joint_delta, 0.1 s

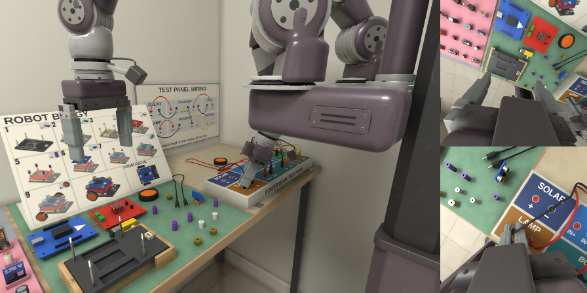R joints -48 36 58 103 0 -39 0, 258 34 64, 26 29 -92, 74 -67 0, 11. L joints 40 4 51 96 0 29 -23, 309 401 233, 1 0 -100, 30 -95 0, 94. Torso joints 831. Base. Camera -158 550 358, 68 -68 -27, -70 -71 1

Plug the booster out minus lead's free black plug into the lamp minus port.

R502497496503499510499504 L500501500499500499499500 B500500500
